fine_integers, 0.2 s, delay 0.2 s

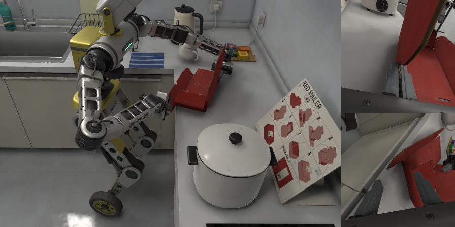R 312 -67 74, 11 77 -63, 7 62 78, 56. L 498 251 55, -9 -96 -26, -99 8 6, 2. Base. Camera 573 -1060 896, -18 74 -64, 97 26 2
31232,-6694,7407,1654,27670,13272,5595,49793,25145,5487,13572,-14028,9691,239,0,0,0

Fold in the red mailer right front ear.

28787,-4559,4790,1622,26234,15649,5595,49531,25118,4896,13655,-13999,9510,0,-1,8,3
